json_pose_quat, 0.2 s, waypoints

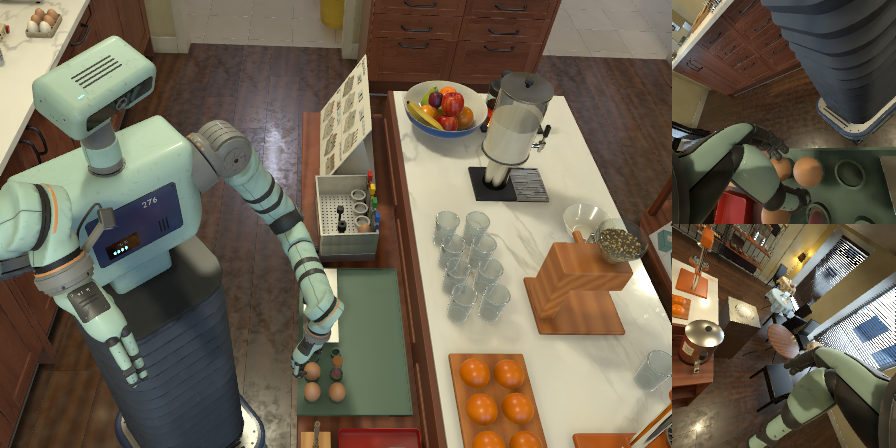R 431 -183 736, 0 0 -100, 100 0 0, 81, tips 13 -10 103, 18 89 104, 3 90 105. L 336 232 95, 4 33 -94, -5 94 33, 50, tips 13 -8 104, 17 -70 105, 3 -70 105. Base. Camera 880 -260 1420, -47 47 -74, 66 75 5
{"right": {"position": [0.431, -0.183, 0.736], "rotation": [0.000, -0.707, -0.707, -0.001], "gripper": 0.081, "thumb": [0.013, -0.010, 0.103], "index": [0.018, 0.089, 0.104], "middle": [0.003, 0.090, 0.105]}, "left": {"position": [0.336, 0.232, 0.095], "rotation": [0.022, -0.022, 0.986, 0.166], "gripper": 0.050, "thumb": [0.013, -0.008, 0.104], "index": [0.017, -0.070, 0.105], "middle": [0.003, -0.070, 0.105]}, "base": [0.000, 0.000, 0.000]}

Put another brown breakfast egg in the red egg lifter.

{"right": {"position": [0.432, -0.183, 0.736]}, "left": {"position": [0.336, 0.232, 0.094], "rotation": [0.022, -0.023, 0.986, 0.166], "middle": [0.003, -0.071, 0.105]}}
